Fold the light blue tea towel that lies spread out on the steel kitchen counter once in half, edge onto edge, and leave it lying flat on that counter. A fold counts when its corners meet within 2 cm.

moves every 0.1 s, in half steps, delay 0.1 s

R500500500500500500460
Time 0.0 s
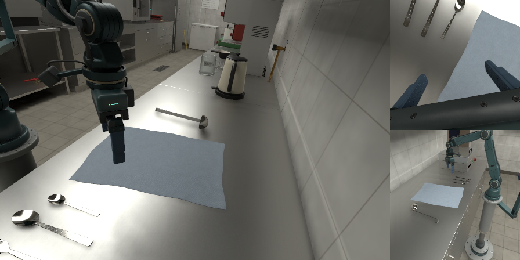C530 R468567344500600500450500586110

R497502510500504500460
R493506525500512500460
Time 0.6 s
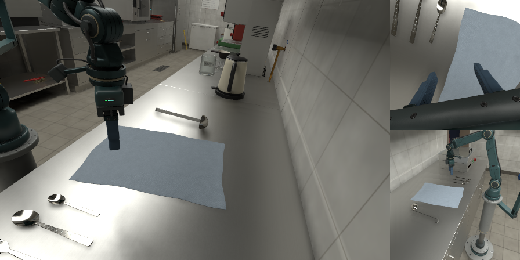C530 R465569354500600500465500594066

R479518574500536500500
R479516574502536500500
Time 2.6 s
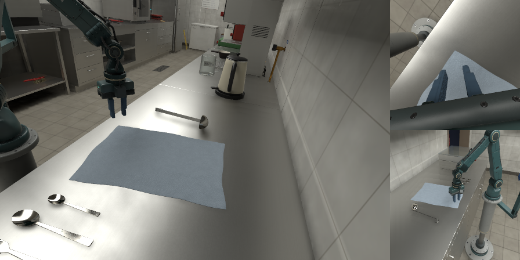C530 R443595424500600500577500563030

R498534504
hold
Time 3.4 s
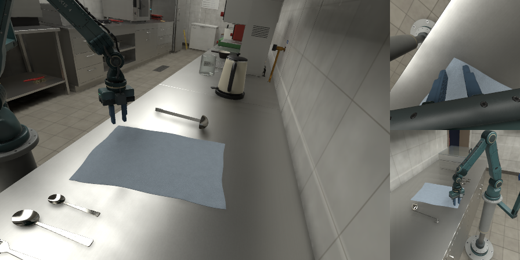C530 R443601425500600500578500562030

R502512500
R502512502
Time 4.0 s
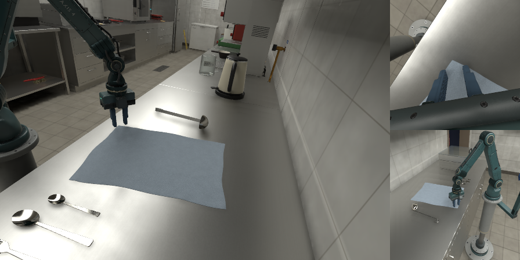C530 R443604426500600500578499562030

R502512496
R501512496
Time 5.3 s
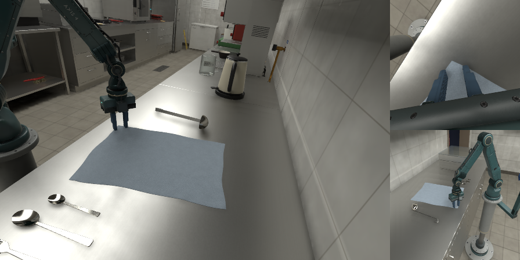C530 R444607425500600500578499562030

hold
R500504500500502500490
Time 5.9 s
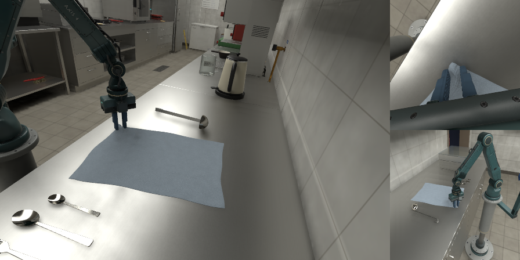C530 R444607425500600500579500561020

R500504500500502500490
R500504500500502500490
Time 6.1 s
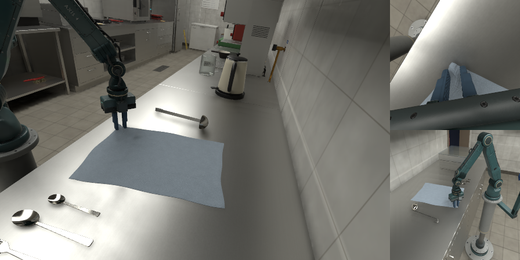C530 R444607425500600500579500561020

R500504500500502500491
R500504500500502500495
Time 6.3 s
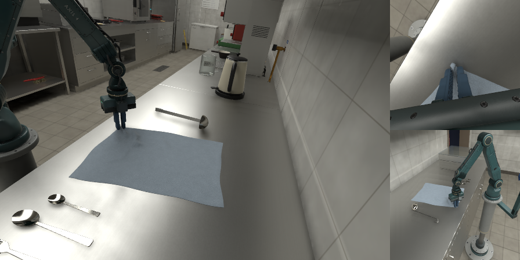C530 R444607425500600500580500560010

R500502500500502500495
R500498500500504500495
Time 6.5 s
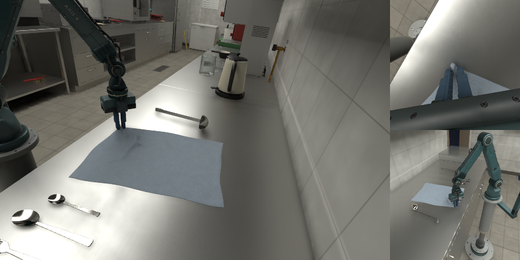C530 R444607425500600500580500560002

R506484501500508500500
R514466502500516500500
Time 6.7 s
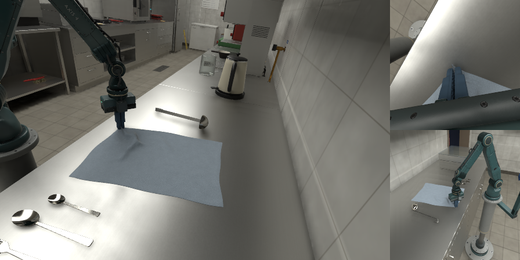C530 R444607425500600500581500559002

R526442501500526500500
R534424500500534500500
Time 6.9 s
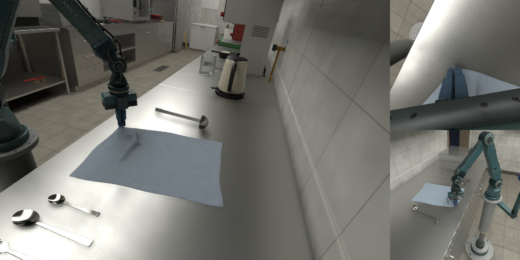C530 R445603425500600500585500553002

R542416499500538500500
R549416498500540500500
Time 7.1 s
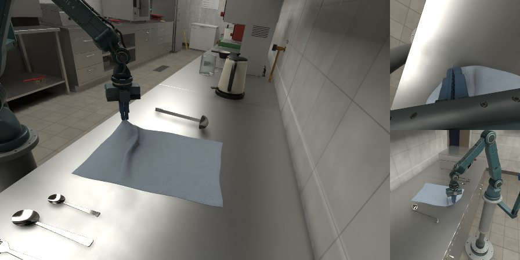C530 R449594425500600500591500542002

R553420497500540502500
R557422495500538500500
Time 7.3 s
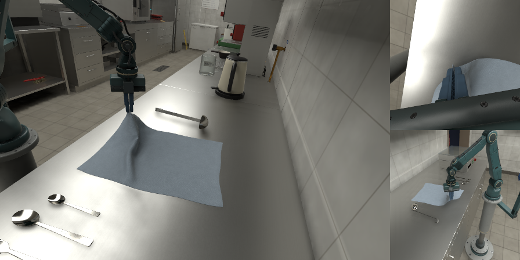C530 R454586425500600500596500529002

R563428494500538500500
R569436493500538500500
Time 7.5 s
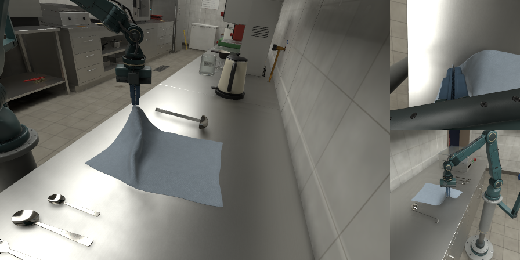C530 R460578424500600500599500516002

R576444491500540500500
R580452492500538500500
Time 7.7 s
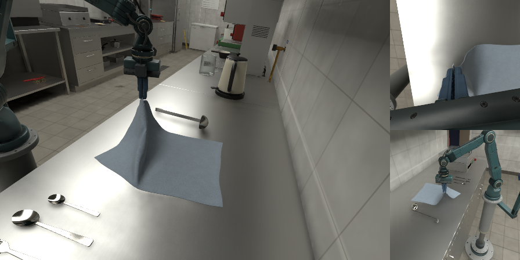C530 R468572424500600500600500502002

R586460491500538500500
R590472491500538500500
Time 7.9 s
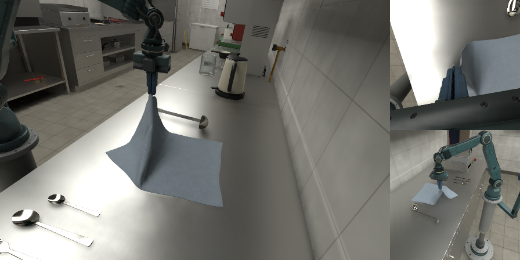C530 R476567423500600501599500488002

R592488491498538500500
R596500492498538500500
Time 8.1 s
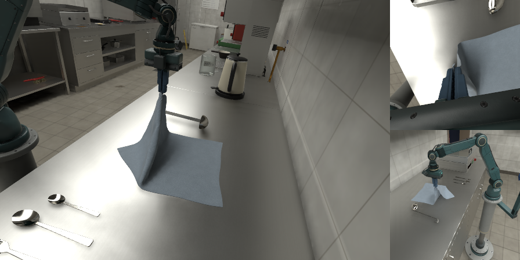C530 R485564422500600500597501475002

R596514492500540500500
R592524491500540498500
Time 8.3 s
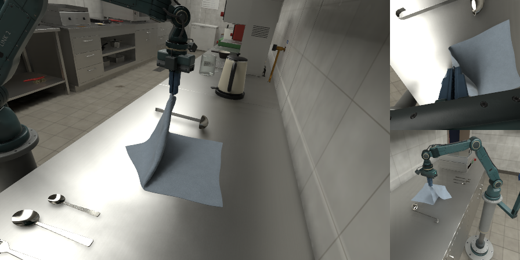C530 R495564421499600500593501462002

R586536493503538494500
R579542496503536488500
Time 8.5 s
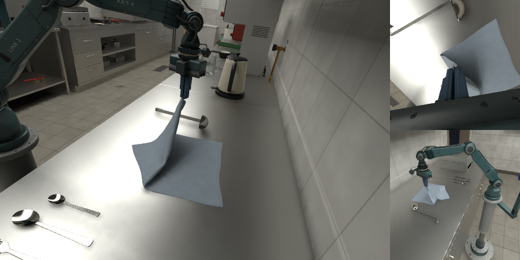C530 R504567420500600500586500449002

R573548493504534486500
R569554495504534484500
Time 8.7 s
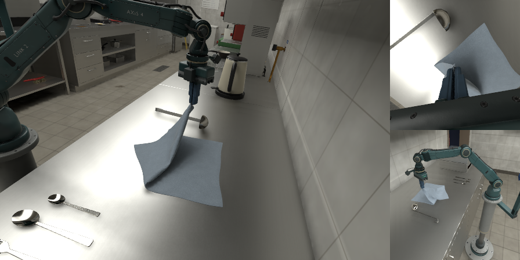C530 R512572420504600501579498439002

R565562496506534487500
R561568496505532489500
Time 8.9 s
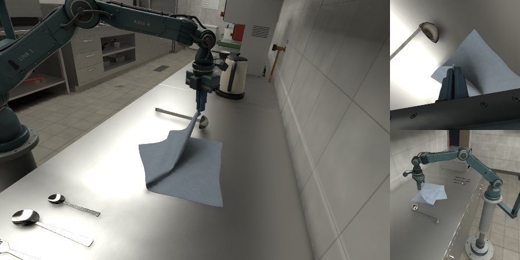C530 R519578419509600502571495430002

R557582495505522493500
R553590497503510494500
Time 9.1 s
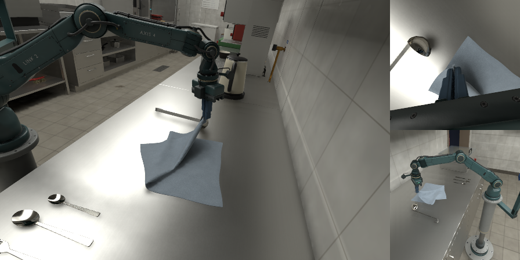C530 R525585419512599503563494422002

R541584497
R531570498498498500500
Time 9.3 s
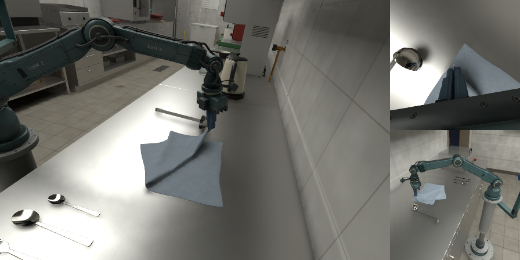C530 R530594419514599503561494421002

R520552499
R512536502
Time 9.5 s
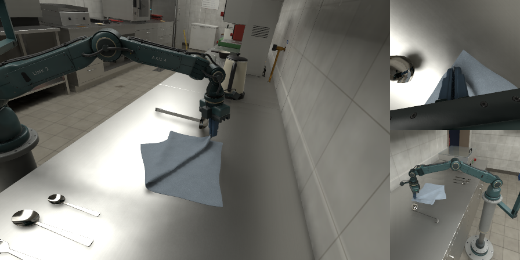C530 R533601418513599503561494421002

R506516501500500500500
R502506500
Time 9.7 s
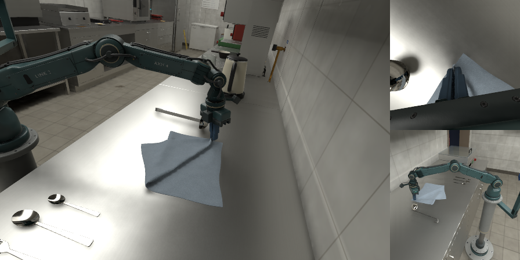C530 R534604418513599503561494421002

hold
hold
hold
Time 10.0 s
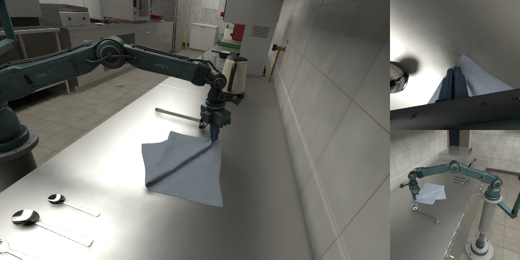C530 R534605418513599503561494421002

hold
R500498500500500500527
R500496502
hold
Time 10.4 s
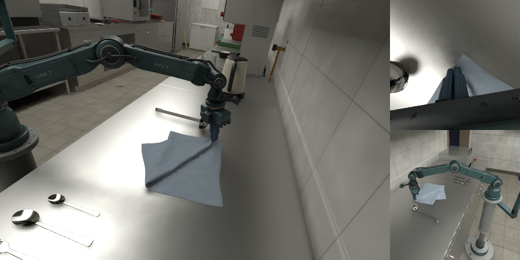C530 R534604418513599503561494421002

R498494502
R496482499500500498500
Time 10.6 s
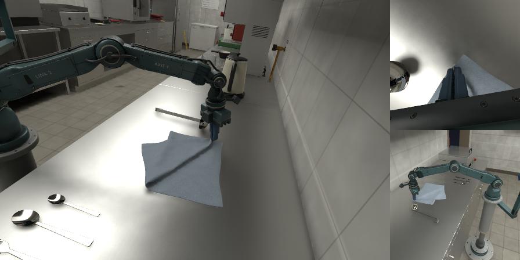C530 R534604419513599503561494421002

R490462499502500496500
R476438497500500498500
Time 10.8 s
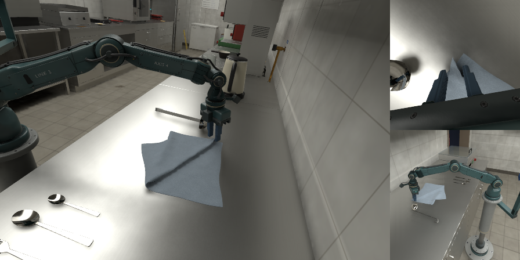C530 R533603419514599503561494421029

R459424491499498504500
R439432484496492514500
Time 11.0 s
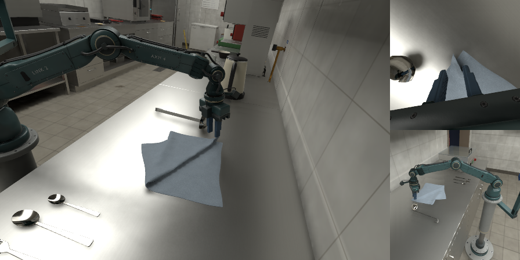C530 R532597418515599503561493421029

R424454476495488522500
R414478475495484522500
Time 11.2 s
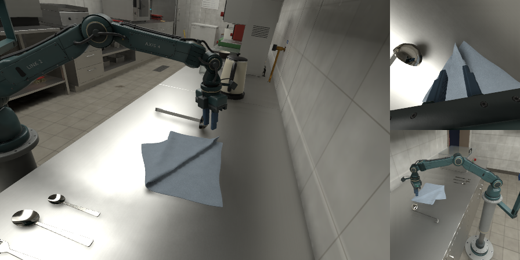C530 R526589417511599503563495423029

R409490470496482516500
R407498468497482508500
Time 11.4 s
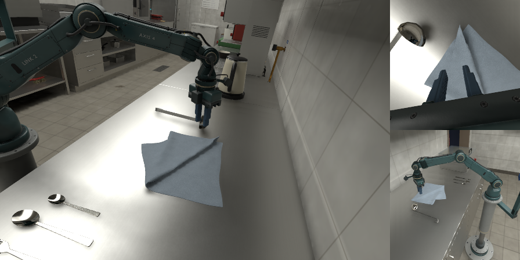C530 R517586414503600501568499426029

R403500468499482504500
R401502467500480502500
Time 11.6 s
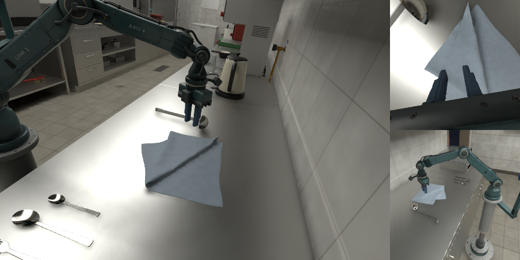C530 R508586411500600500572500431029

R399504467500480500500
R401508467500480500500
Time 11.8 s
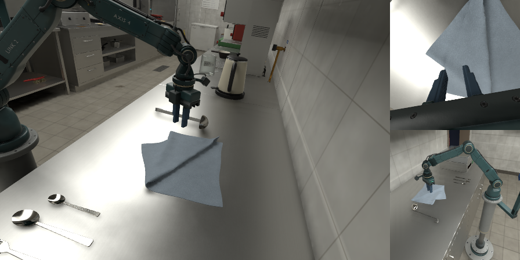C530 R498586408500600500577500436029

R401514467500482502500
R415526471500486502500
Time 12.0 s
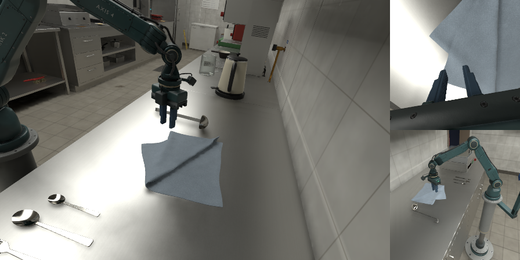C530 R488587404501600501581500442029

R432538477500490500500
R457544487500494500500
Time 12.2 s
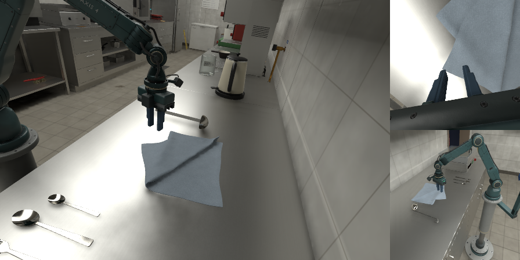C530 R479589401500600501584500446029

R480540495
R494526499
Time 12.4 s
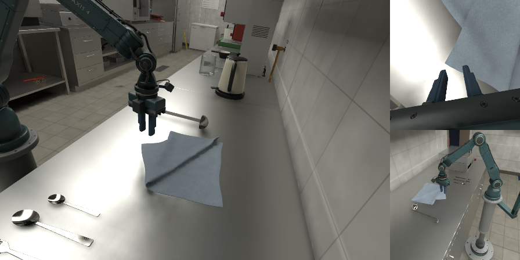C530 R474594399501600501586500448029

hold
hold
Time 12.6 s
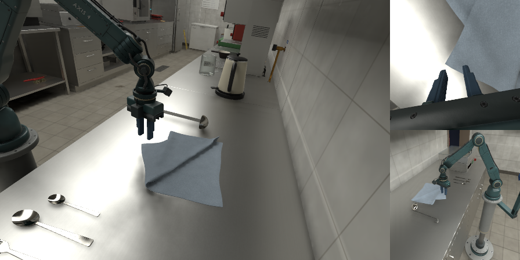C530 R473597399500600501586500448029

hold
R504514501
R506530501498500502500
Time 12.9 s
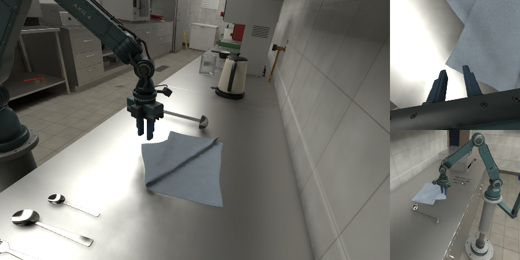C530 R473597399500600501586500448029

R506538501
R504536501
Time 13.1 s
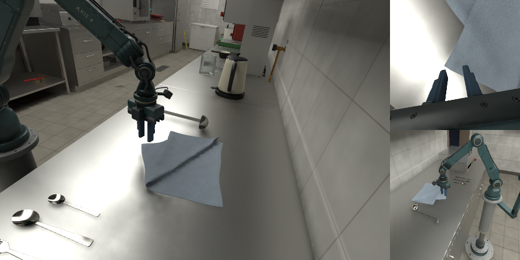C530 R474600399500600500586500448029

R502532500
R500524500
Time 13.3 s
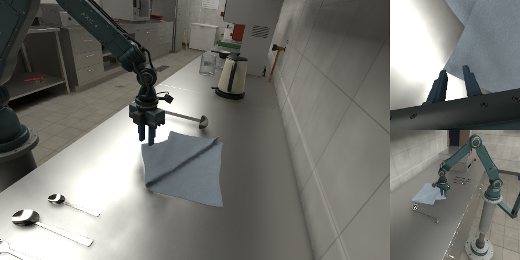C530 R474603399499600500586500448029

R500516500
R500510500
